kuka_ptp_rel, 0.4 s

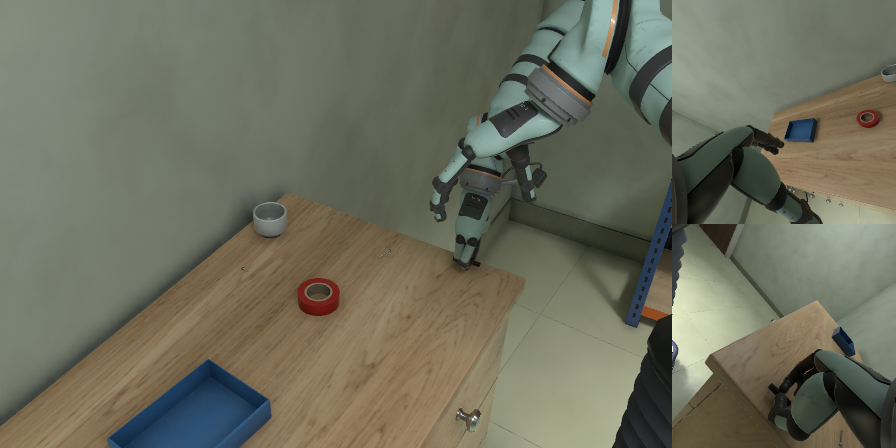R joints 32 105 -51 129 107 -30 -12, 355 -318 7, 0 0 -100, 66 75 0, 0, tips 15 31 90, 16 45 91, 6 37 55. L joints 122 28 -71 85 119 -115 121, 461 -84 300, 0 0 -100, -100 0 0, 81, tips 13 10 103, 18 -89 104, 3 -90 105. Torso joints 287. Camera 744 478 719, -18 -79 -59, -98 22 0

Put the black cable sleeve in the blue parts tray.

R: PTP_REL {A1 1.34, A2 3.81, A3 2.00, A4 2.48, A5 -2.14, A6 2.53, A7 8.20}
L: PTP_REL {A1 -0.02, A2 -0.05, A3 0.00, A4 -0.09, A5 -0.03, A6 0.01, A7 -0.06}
